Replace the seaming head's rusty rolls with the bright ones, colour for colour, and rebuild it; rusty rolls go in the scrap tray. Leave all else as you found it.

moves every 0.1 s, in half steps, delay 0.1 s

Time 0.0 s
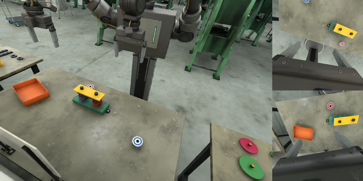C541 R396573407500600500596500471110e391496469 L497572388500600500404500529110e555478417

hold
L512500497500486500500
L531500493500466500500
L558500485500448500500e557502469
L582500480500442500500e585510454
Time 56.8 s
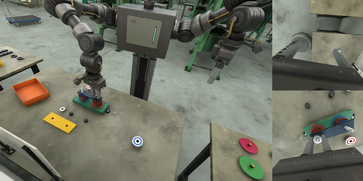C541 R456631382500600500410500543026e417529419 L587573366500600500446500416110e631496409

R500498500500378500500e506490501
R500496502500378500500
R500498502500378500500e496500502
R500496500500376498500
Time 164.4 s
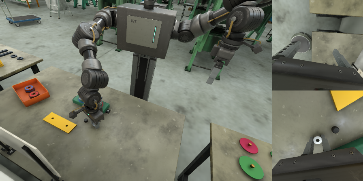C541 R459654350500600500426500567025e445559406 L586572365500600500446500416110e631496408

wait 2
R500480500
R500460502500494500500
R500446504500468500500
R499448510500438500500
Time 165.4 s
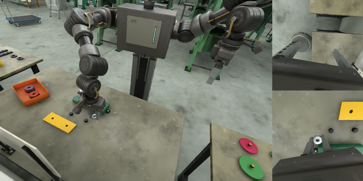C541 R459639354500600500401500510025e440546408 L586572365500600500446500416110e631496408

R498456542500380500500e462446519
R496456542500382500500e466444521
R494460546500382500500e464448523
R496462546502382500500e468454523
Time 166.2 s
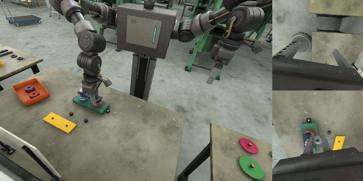C541 R457624371500600500491500400025e427525416 L586572365500600500446500416110e631496408

R496482546500380500500
R496488542502384500500
R497496534502404500500
R498502526502428500500
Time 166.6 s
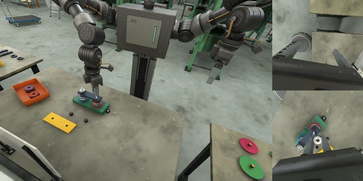C541 R457621379500600500563500422025e423518420 L586572365500600500446500416110e631496408

R498506518500460500500
R499508510500482500500
R498506504
hold
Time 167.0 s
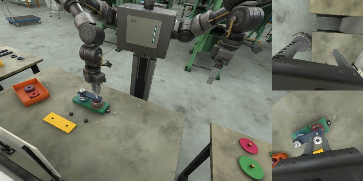C541 R456622382500600500580500440025e423516421 L586572365500600500446500416110e631496408

R500500500
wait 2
R500508500
R500518500
R500528500
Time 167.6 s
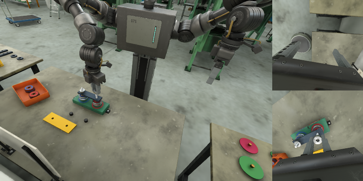C541 R456623382500600500580500440025e423517421 L586572365500600500446500416110e631496408

R500532500
R502536502
R500532500500508500500
R500520500500546500500
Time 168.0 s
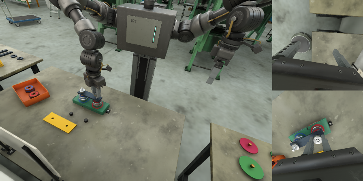C541 R456629382500600500580500440025e423521419 L586572365500600500446500416110e631496408

R502508498498590500500e474536498
R502504500500618498500e468542499
R502504498498626498500
R502504498498628500500
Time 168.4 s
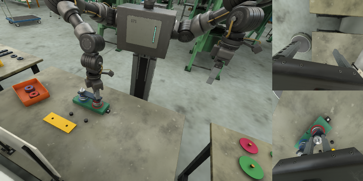C541 R456631382500600500544500410025e420527418 L586572365500600500446500416110e631496408

R500502498500620500500
R500502500498582500500
hold
hold
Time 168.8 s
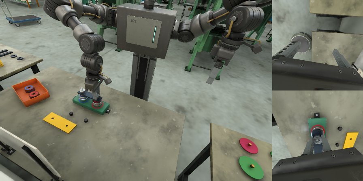C541 R456631382500600500472500404025e417532418 L586572365500600500446500416110e631496408

R500502500498502500500
hold
hold
R500502500500500500510
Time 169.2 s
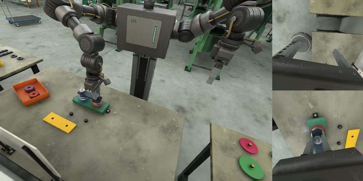C541 R456631382500600500468500405025e417532418 L586572365500600500446500416110e631496408

hold
hold
R500502500498500500500
R493500505
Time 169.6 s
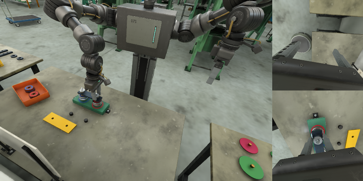C541 R456632382500600500469500405035e417532418 L586572365500600500446500416110e631496408

R482500516
R475498526
R477500530
R489500535
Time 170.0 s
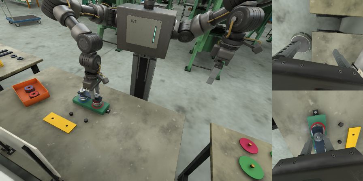C541 R453632384500600499468499405036e413532420 L586572365500600500446500416110e631496408

R502498540
R517498538
R525498530
R531500515
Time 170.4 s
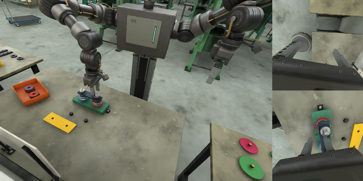C541 R453632391499600499468499405035e410531422 L586572365500600500446500416110e631496408

R536500501
R539500490
R540500486
R534500479
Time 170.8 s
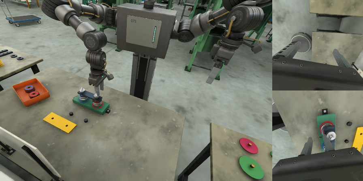C541 R459632392500600500468500405035e413531420 L586572365500600500446500416110e631496408

R525500474
R511500465
R498500462
R485500464
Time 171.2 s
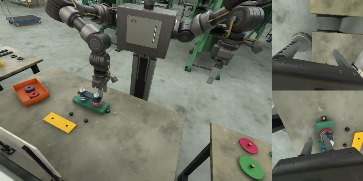C541 R463632387500600500468500405035e419532417 L586572365500600500446500416110e631496408

R477500472
R468500481
R459500490
R462500498e483492510
